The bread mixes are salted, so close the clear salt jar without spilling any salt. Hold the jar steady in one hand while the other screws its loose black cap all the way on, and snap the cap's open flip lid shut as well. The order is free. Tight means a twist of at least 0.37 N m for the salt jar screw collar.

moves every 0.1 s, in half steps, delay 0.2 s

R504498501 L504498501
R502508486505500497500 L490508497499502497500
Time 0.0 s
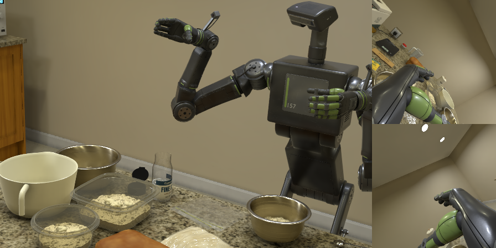C518 R492578750482501402411457516096t515488623i521606624m504606625r487607622l472604602e504662803 L597606665401499516516500599096t515512623i521394624m504394625r487393622l472396602e663681697

R499526464512498496500 L471520491497504495500
R497546440520498492500 L449536483497504491500
R495562420527496488500 L431550479496506486500
R493570411532496487500 L421558476497508484500
R494570410532496487500 L420558476497508484500
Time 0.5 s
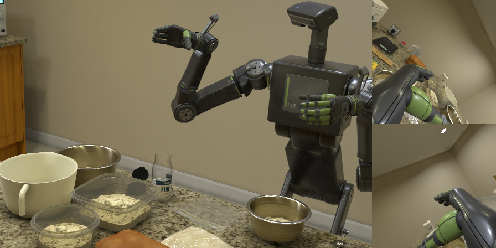C518 R491586741483512402409460511096t515488623i521606624m504606625r487607622l472604602e505663802 L588612662402504519519501598096t515512623i521394624m504394625r487393622l472396602e662682698

R496570410532496487500 L420556476497506484500
R496570410532496485500 L420556476495506484500e493482483
R494570410532496487500 L420556476495508484500e494476479
R494570410532496487500 L422556474497508484500e481474481
R494570408532496487500 L420556476497506484500e480470479
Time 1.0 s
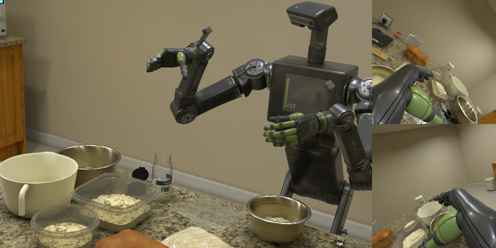C518 R489607716491542410404472497096t515488623i521606624m504606625r487607622l472604602e505662795 L566629656405520525526501596096t515512623i521394624m504394625r487393622l472396602e657681697

R494570408532498487500 L421558478495506484500e478466476
R494570408530498487500 L424560481496506486500e478466478
R498570409530496487500 L423564490497504489500e477466480
R501570408529496488500 L427568499499502491500e480468483
R503570406527498490500 L434572510497502495500e476482496
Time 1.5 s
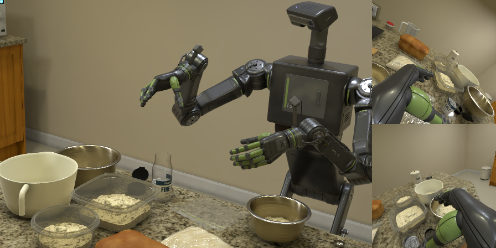C518 R487628691501567426402487487096t515488623i521606624m504606625r487607622l472604602e508659781 L544646650411534531533500594096t515512623i521394624m504394625r487393622l472396602e652673692

R505562415522498490500 L445566514e469500511
R508550431520498492500 L457556515
R505530458512498496500 L475534513
L491512508
hold
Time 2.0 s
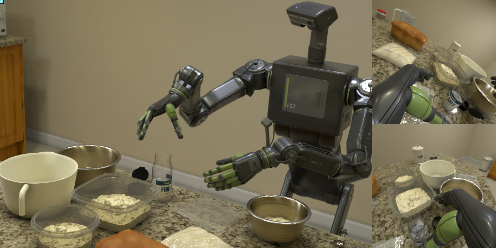C518 R488646669510582443402500482096t515488623i521606624m504606625r487607622l472604602e514654764 L528664653413537532535500594096t515512623i521394624m504394625r487393622l472396602e645670692

R503496503
hold
hold
hold
R504496501 L506494502
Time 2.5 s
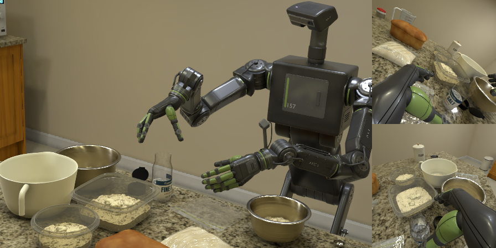C518 R488646669510582444402500482096t515488623i521606624m504606625r487607622l472604602e515653762 L527665653413537532534500594096t515512623i521394624m504394625r487393622l472396602e644671693

L506494502
R504494501
hold
hold
R504514495t500506501i500494501m500493500r500493500l500495503
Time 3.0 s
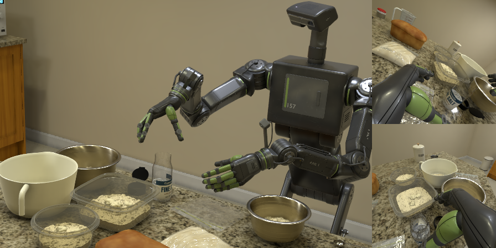C518 R488646669510582443402500482096t515488623i521606624m504606625r487607622l472604602e515653762 L528665653413537532534500594096t515512623i521394624m504394625r487393622l472396602e644671693

R506530489t500512501i500488501m500488500r500488500l500491505
R508546482t500508501i500488501m500488500r500488500
R507552477t500506500i500495500m500495500r500495500l500496502
R507556477t500501500r500496500l501497501
R507548477t500511501i500496500m500498500r500498500
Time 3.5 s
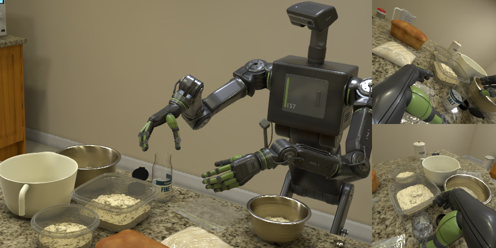C518 R489653665510582444402500482081t515498624i521594626m504595625r488595622l472596607e517655762 L528665653413537532534500594096t515512623i521394624m504394625r487393622l472396602e644671693

R508542475t500503500i500498500
R508536475t500512501i500495501m500496500
R507530479t500498500i500501500m500499500
R505522485l500499500
R504512493t500494499
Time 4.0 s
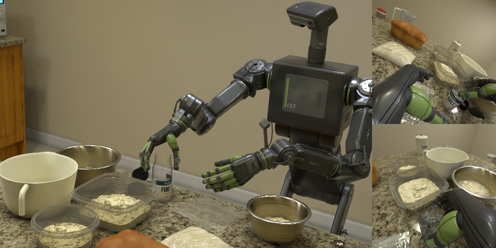C518 R490666659510582444402500482069t515507625i521590626m504592625r488593622l473594607e521660760 L528665653413537532534500594096t515512623i521394624m504394625r487393622l472396602e644671693

Rl500501500
Rl500501500
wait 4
R501496503
hold
hold
hold
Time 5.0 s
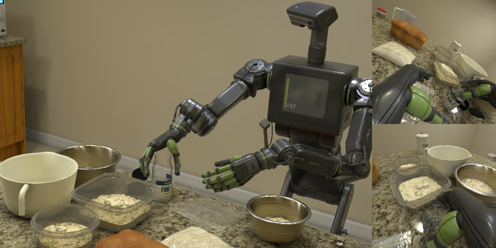C518 R490669657510582444402500482075t515502624i521592626m504592625r488593622l473594607e523661759 L528665653413537532534500594096t515512623i521394624m504394625r487393622l472396602e644671693

Rt500505500i500496500m500495500r500495500l500490502
hold
Rt500505500i500496500m500495500r500495500
Rt500505500i500496500m500495500r500495500l500495500
Rt500505500i500496500m500495500r500495500l500496500
Rt500505500i500496500m500495500r500495500l500496500
Rt500505500i500496500m500495500r500495500l500496500
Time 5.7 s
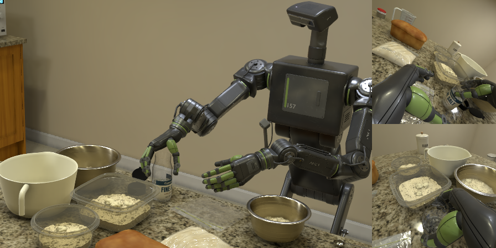C518 R490669657510582444402500482064t515507624i521587626m504586625r488587622l473583609e522660759 L528665653413537532534500594096t515512623i521394624m504394625r487393622l472396602e644671693

Rt500499500i500496500m500495500r500495500l500496500
Rt500499500i500495500m499500500r500495500l500496500
Ri500495500m500501500r500495500l500496500
Ri500495500r500495500l500496500
Ri500495500r500499500l500496500
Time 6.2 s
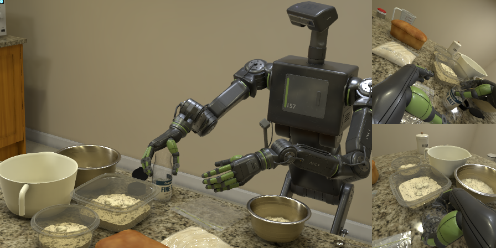C518 R490669657510582444402500482056t515509624i521581626m504581626r488579622l473576609e522660759 L528665653413537532534500594096t515512623i521394624m504394625r487393622l472396602e644671693

Ri500495500r500501500l500495500
Rt500506500i500498500m500499500r500499500l500503500
Rt500516499i500494499m500496499
Rt501526497i500489498m500493499r500497499
Rt501528496i500486497m500493499r500496499
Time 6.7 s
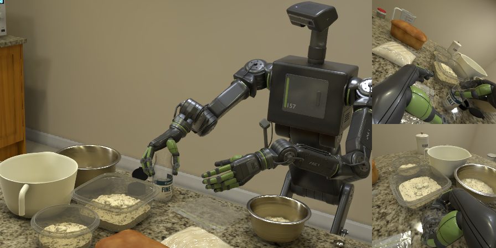C518 R490669657510582444402500482055t515509624i521576626m504582626r488577622l472573609e522660759 L528665653413537532534500594096t515512623i521394624m504394625r487393622l472396602e644671693

Rt501528495i499484497m500491499l500499500
Ri499483497l500498500
Ri499484497
hold
Rl500499500
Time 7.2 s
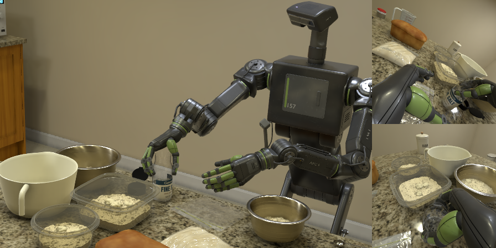C518 R490668657510582444402500482050t516512625i522575626m504580625r487577621l472574609e522660759 L528665653413537532534500594096t515512623i521394624m504394625r487393622l472396602e644671693

R501494503
R501492503
R503488503
R509484505t499527494r501496499e494490498
R511484506
hold
R504492501
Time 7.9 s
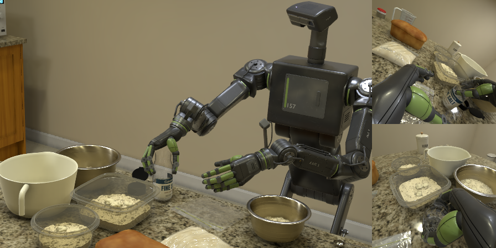C518 R491667657510582444402500482050t516512625i522575626m504580625r487577621l472573609e522660759 L527665653413537532534500594096t515512623i521394624m504394625r487393622l472396602e644671693

hold
hold
hold
R512496508
R521496513
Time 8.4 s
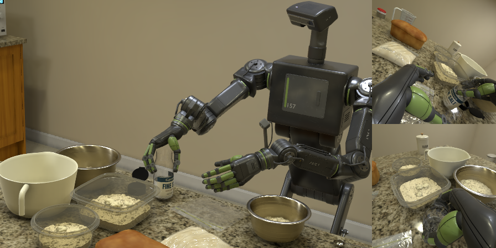C518 R491666657510582444402500482050t516512624i522575626m504580625r487577621l472573609e522659759 L528665653413537532534500594096t515512623i521394624m504394625r487393622l472396602e644671693

R530496516
R536496518
R539498521
R537500521
R529502516
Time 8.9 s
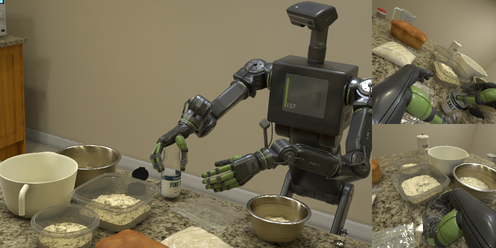C518 R498666661510582443402499482050t515512624i522574626m504580625r487577621l472573609e522662761 L528665653413537532534500594096t515512623i521394624m504394625r487393622l472396602e644671693

R520506511501500498500
R511506506
R505504504
hold
R501500503
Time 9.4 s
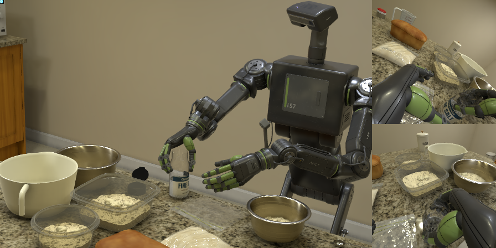C518 R503668664510582443402500483050t515512624i522574626m504580625r487577621l472573609e523666763 L528665653413537532534500594096t515512623i521394624m504394625r487393622l472396602e644671693

hold
hold
Rt500514499i499492499m501496499r501498500
R502498501t499500500i500499500m500499500r500500501
R502496501t500498500i500502500m500502500r500502500l500502500
Rt500497500i500504500m500505500r500504500l500505500
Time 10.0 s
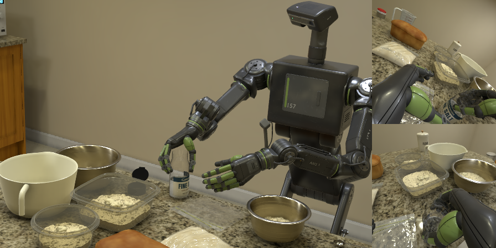C518 R503668664510582443402500482050t516512624i522575626m504580625r488577621l472573609e523667764 L528665653413537532534500594096t515512623i521394624m504394625r487393622l472396602e644671693

Rt500492500i500515500m500511500r500511499l500514500
R501494503t499479499i499527499m500521500r500518500l500521497
R502490507t499478498i499521499m500516500r500516500l500519496
R500486513t500490499i499510499r500512500
R498476518t500501500r500506500l500506497
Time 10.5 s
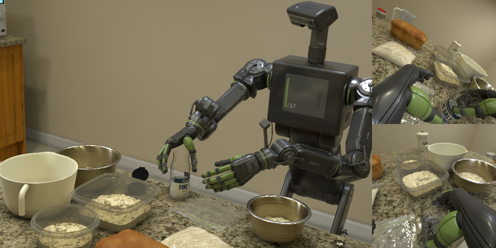C518 R503668664510582444402500482085t515496625i521597626m504596626r487592622l472591608e523666763 L528665653413537532534500594096t515512623i521394624m504394625r487393622l472396602e644671693

R496464524t500505501
R492450531
R484440535501500503500
R467436531504500506500e471462505
R448440523509498511500
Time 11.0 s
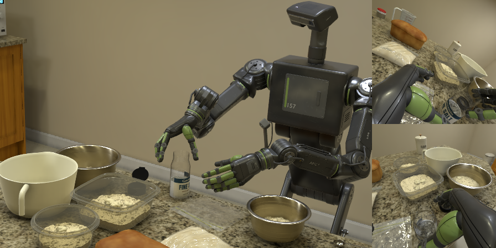C518 R501659670510582443402500482093t515493624i521600626m504601626r487600622l473597606e520665765 L528665653413537532534500594096t515512623i521394624m504394625r487393622l472396602e644671693

R436466504518494521500
R431492486526492530500
R426504476529494535500
R428506474527494534500
R439506480524494531500
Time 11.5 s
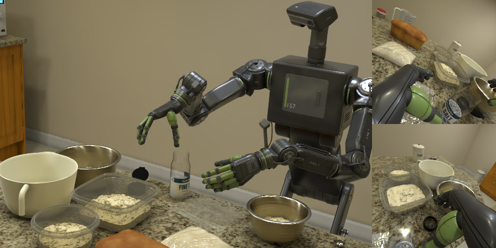C518 R485651672497590457404486477092t515493624i521600626m504601626r487600622l473597606e514653764 L527665653413537532534500594096t515512623i521394624m504394625r487393622l472396602e644671693

R452504486519496525500
R475500492510498514500
hold
R502498501499500502500
hold
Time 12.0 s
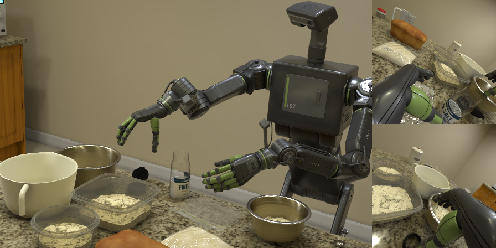C518 R471653668480594473409472470092t515493624i521600626m504601626r487600622l473597606e515645759 L527665653413537532534500594096t515512623i521394624m504394625r487393622l472396602e644671693

hold
Ri499501500m500493499r500499500
Rt500498500i498502499m500471493r500481499l500497501
Rt500496499i496504498m501450472r501451483l503467501
Rt500495499i495504498m502453457r502444458l506445481
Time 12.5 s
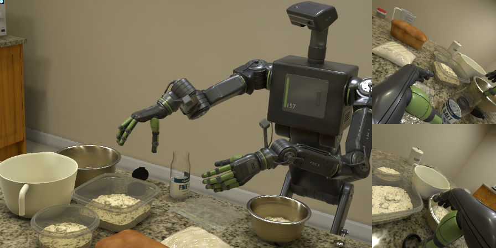C518 R471653668480594472409471470091t515493624i520601625m504597625r487600622l473597606e515645759 L528665653413537532534500594096t515512623i521394624m504394625r487393622l472396602e644671693

Ri498504499m500473461r502463450l505450458
R504496501m500491479r501486465l503476453
Ri499500500m501498493r501498487l501496473
Rm501499494r501500497l500501489
R504500501501500498500t500505502i499494502r501500495l500501496 L499498502t500496501i500505501m500505500r500505500l500503502
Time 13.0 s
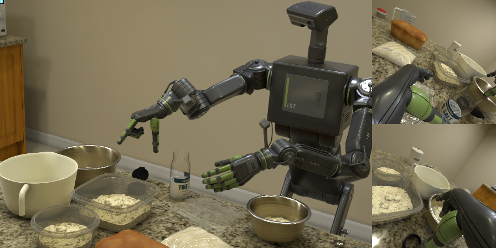C518 R471653668480594472409471470072t515488623i517606624m505544579r489540571l479538566e515645759 L528665653413537532534500594096t515512623i521394624m504394625r487393622l472396602e644671693

R504518501502506492500t500512502i499483502 L486500512
R501540503506512483500t500511501r500500497 L467502523i500507501m500505500r500505500l500503502
R499562502507518473500t500512500 L445506533t500493500i500506500m500505500r500505500l500504502
R500572500508522469500t500510501i500495501m500500499r500500499 L433510537t500494500i500505500m500505500r500505500
R502578501509520473500t500503500i500500499m500501500r499500500 L434514535t500495500i500504500m500505500r500505500l500503502e445482520
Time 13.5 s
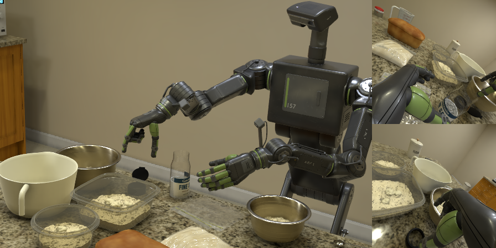C518 R471659668487596476405481475052t515499625i515589626m506543574r490540566l478539559e516645758 L522665656413537532534500594093t515508624i521401626m504399625r488399622l472399604e641671694

R501578503508516482500t500510500i501491500r500500499 L439516531t500495500i500505500m500505500r500505500e453472508
R501572503508508490500t501524498i502476497m500500497r500500497l501500498 L448518525t500494500i500505500m500505500r500505500l500502501e459466503
R501564503t500503500i500497500m500499500r501500500l501500500 L451520522t500494500i500504500m500505500r500505500l501505502e458460505
R499550502502500501500t500492500i499510500m500500501r500500501l500500501 L458516518t500494500i500505500m500505500r500505500l500505502e460460506
R499536504 L468512513t500494500i500505500m500505500r500505500e467468506
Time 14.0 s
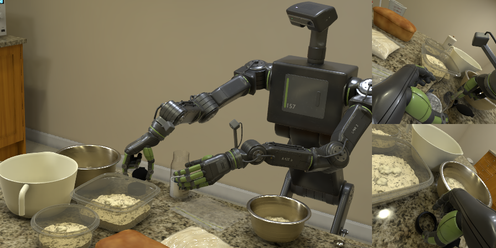C518 R471680668503599484401501487025t515518625i516573625m506544572r490540564l479539558e522645751 L505671664413537532534500594075t515498624i521409625m504407625r488407622l472404607e628665698

R503524505t500490499i500513499 L485506508t500495500i500505500m500505500r500505500l500505501e480480504
Rt500496499i500504499 Lt500495500i500505500m500505500r500505500l500507501
Rt500499500i500501500 Lt500495500i500505500m500505500r500505500l500506501
Lt500501500i500505500m500505500r500505500l500506500
Lt500502500i500505500m500505500r500505500l500505500
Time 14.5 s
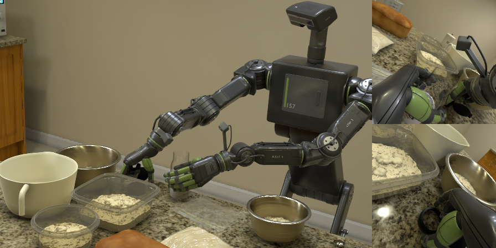C518 R471687668502599484401500487047t515504624i515590625m506544574r490540566l478539560e524648751 L499673666413537532534500594058t515490624i521418625m504415625r488415622l472414609e622659699

Li500505500m500505500r500505500
L503496505i500505500m500505500r500505500l500505500
Li500505500m500505500r500505500l500505500
Li500505500m500505500r500505500l500505500
Li500505500m500505500r500505500l500505500
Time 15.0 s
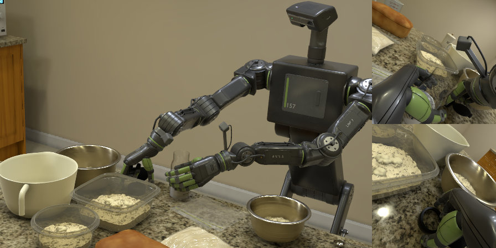C518 R471687668502599484401500487047t515505625i515589626m506544574r490540566l478539560e524648751 L499673666413537532534500594054t515492624i521424625m504422625r488422622l472421609e622659699

R505496504 Li500505500m500505500r500505500l501500500
Li500505500m500505500r500505500l500499500
Rt500503500i500496500 Li500505500m500505500r499500500
Li500505500m500505500r500499500
R504498501i500496500 Li500505500m500505500
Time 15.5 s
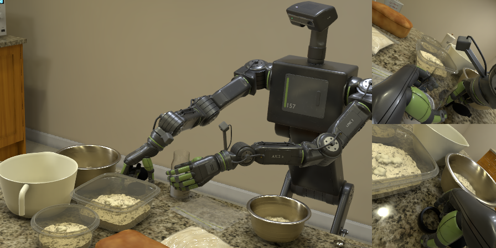C518 R471687669502599484401500487047t515505625i515589626m506544574r490540566l478539560e523648751 L499673666413537532534501594047t515493624i521432625m504430625r488428622l473424609e622659700

R506498502t500503500i500496500 Li500506500m500501500
Ri500496500 Lt500487500i500504499m500502499r500502500
Rt500503500i500496500 Lt502469496i500511496m500505497r500504499l500501500
Rt500503500i500496500 Lt503454489i499519492m500510496r500506499l500502500
Ri500495500 Lt503456488i499522491m500513495r500507498
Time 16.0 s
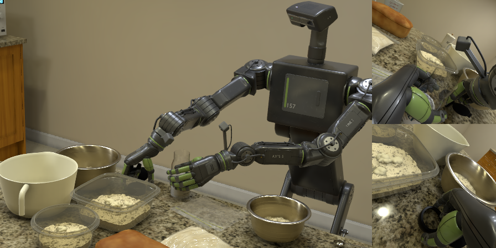C518 R471687669502599484401500487039t515509625i515582626m506544574r490540566l478539560e523648752 L499673666413537532534500594042t515492624i521436626m504433625r488427622l472423609e622659700

Rt500503500i500495500 Lt502461489i499522491r501508498l500502500
Rt500507499i501492499m500500499l501500499 Ll501503500
R506484502t501525496i502477495m500500497r500500497l501500498 L504496506
R508462502t503540490i505462488l501500497 L508492509
R510436503499494502500t504544487i506460485m500500497r500500497 L511492512e508502494
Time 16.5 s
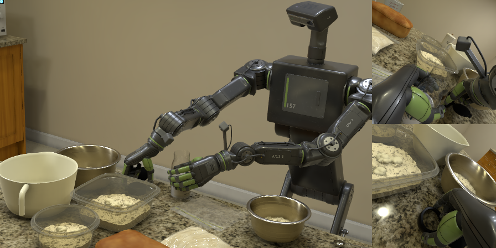C518 R471687669502599485401500487035t515511624i515578625m506544573r490540566l479539559e523648752 L499673666413537532534500594032t516484623i521438624m504434625r488428621l472425609e622660700

R515416505497482501500t504545486i505457484m500500497r500500497l501500497 L513492519499500504500e511506491
R521400507495466503500m500500497r500500497 L513494519e512510496
R524392510492450504500i508457484m500500497r500500497l500500498e461486536 L512500514e509508499
R524390510490438505500i505456483m500500497r500500497l500500498e460480538 L507500511499500502500e503502499
R525390508488434504500
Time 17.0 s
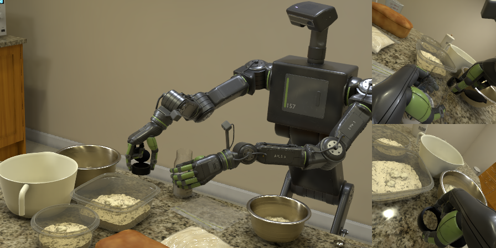C518 R474668669503598482405498470032t515513624i517578625m506544569r490540561l479539555e519646755 L501673669412536531534501594032t516484623i521438624m504434625r488428621l472425609e625662699

R535410507488434504500m500500497r500501497l500501498
R551440506490436505500 Lt501463490i499520493m501512495
R564472504490436505500m500500497l500501498
R573488503488436504500
R577496504489434503500m500501498r499501499l500501499
